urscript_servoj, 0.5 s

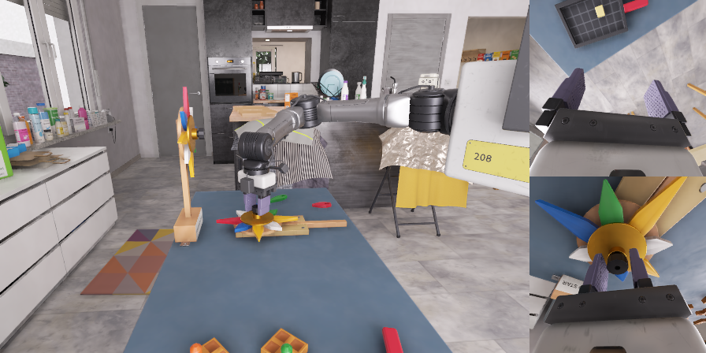R joints 83 71 -95 104 -95 80 -166, 472 -430 826, 0 0 -100, -33 94 0, 36. L joints 86 54 -63 110 -79 96 -10, 488 235 1048, 10 -30 -95, -93 -37 2, 94. Torso joints 222. Base. Camera 857 248 1159, -49 -82 -30, -85 52 -1
servoj([1.4504, 1.2451, -1.6510, 1.8168, -1.6550, 1.3919, -2.8958]) # right
rq_move(157) # right
servoj([1.5074, 0.9393, -1.0935, 1.9257, -1.3771, 1.6698, -0.1713]) # left
rq_move(0) # left
set_torso([0.222])
set_base([0.000, 0.000, 0.0000])

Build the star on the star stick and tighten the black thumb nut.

servoj([1.4483, 1.2449, -1.6492, 1.8162, -1.6551, 1.3931, -2.9294]) # right
rq_move(184) # right
set_base([0.000, 0.000, -0.0001])
